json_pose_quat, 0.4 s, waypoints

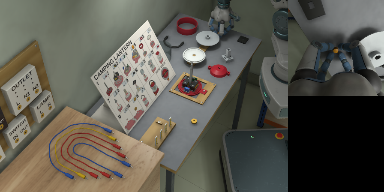R 289 -423 19, 0 0 -100, 100 -9 0, 26, tips 0 -23 158, 22 0 158, 0 23 158, -22 0 158. Base. Camera 673 1286 1370, 1 -68 -73, -100 2 -3
{"arm": {"position": [0.289, -0.423, 0.019], "rotation": [0.001, 0.739, 0.674, 0.000], "gripper": 0.026, "thumb": [0.000, -0.023, 0.158], "index": [0.022, 0.000, 0.158], "middle": [0.000, 0.023, 0.158], "ring": [-0.022, 0.000, 0.158]}, "base": [0.000, 0.000, 0.000]}

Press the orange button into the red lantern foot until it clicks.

{"arm": {"gripper": 0.011, "thumb": [0.000, -0.013, 0.158], "index": [0.015, 0.000, 0.158], "middle": [0.000, 0.015, 0.158], "ring": [-0.014, 0.000, 0.158]}}
